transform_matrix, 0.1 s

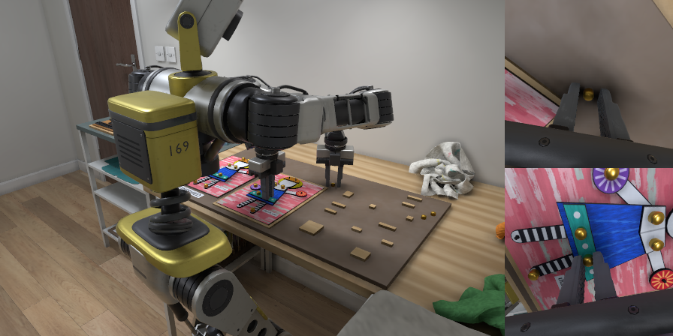R 277 18 44, 0 0 -100, 100 8 0, 12. L 503 -55 24, 0 0 -100, 57 -82 0, 24. Base. Camera -427 -668 555, 63 67 -40, 72 -70 -3
right matrix: -0.077 0.997 0.000 0.277 0.997 0.077 -0.003 0.018 -0.003 0.000 -1.000 0.044; gripper: 0.012
left matrix: 0.823 0.569 0.001 0.503 0.569 -0.823 0.000 -0.055 0.001 0.000 -1.000 0.024; gripper: 0.024
base: 0.000 0.000 0.000

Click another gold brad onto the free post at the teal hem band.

right matrix: -0.077 0.997 0.002 0.277 0.997 0.077 -0.002 0.018 -0.002 0.002 -1.000 0.044; gripper: 0.027
left matrix: 0.823 0.569 0.002 0.503 0.569 -0.823 0.000 -0.055 0.001 0.001 -1.000 0.023; gripper: 0.000
